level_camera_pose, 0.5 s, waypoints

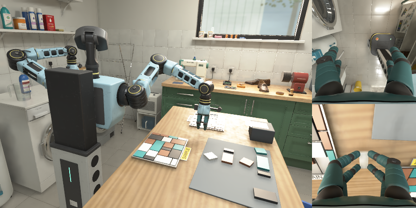R 272 467 999, 0 100 -1, -36 -1 -93, 15, tips 19 -15 130, 19 16 130, -19 15 130, -19 -16 130. L -561 322 1331, -1 100 0, 94 1 -35, 112, tips 19 66 131, 19 -66 131, -19 -66 131, -19 66 131. Base. Camera 522, 1 32 95, 100 -3 0
R568617500500600499464499407015t500500500i500500500m500500500r500500500 L360581583499600500594501465112t500500500i500500500m500500500r500500500 B500500500

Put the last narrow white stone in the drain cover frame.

R563621527500600500465500406000t500513494i500478490m500478490r500521490
